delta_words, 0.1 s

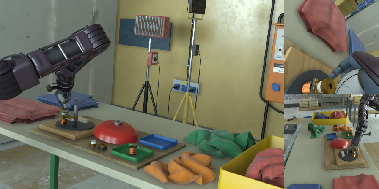R -295 402 1534, 22 97 13, -51 1 86, 19, tips 13 18 104, 12 62 106, 5 37 59, -8 34 53, -18 33 48. Base. Camera 505, 2 20 98, 100 -7 0

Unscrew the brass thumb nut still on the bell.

R up 1 away 3 tipaway 1 cw 27 open 1t500500500i500499500m500500501r500500501l500500500 B500500500
